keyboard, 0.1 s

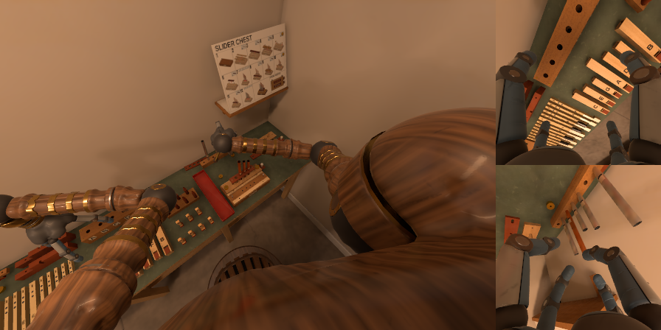R -132 704 657, -11 67 74, -36 -72 60, 100, tips 0 -60 179, 25 0 179, 0 59 179, -25 0 179. L -702 736 151, 0 100 0, 91 0 42, 195, tips 0 110 179, 110 0 179, 0 -110 179, -110 0 179. Base. Head -25 56. Camera 1716, 0 83 55, 100 0 0

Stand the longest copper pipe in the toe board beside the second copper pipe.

R> a3 f2 w7 i2 e2 j3
